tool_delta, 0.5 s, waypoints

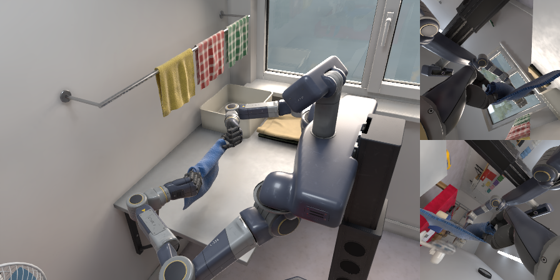R -4 763 1092, -68 0 -74, 74 -2 -68, 1, tips 19 36 123, 16 60 125, 7 45 63, -10 43 56, -22 42 51. L -105 763 918, 31 0 95, -95 1 31, 2, tips 20 -35 124, 16 -59 125, 7 -45 62, -10 -43 56, -22 -41 51. Base. Camera 1808, -4 56 83, 100 7 0

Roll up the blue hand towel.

R508502499500490452499t497507498i501490497m500500501r500500500l500500500 L508499499501490548498t497492497i502511496m500501500r500500500l500500500 B500500500
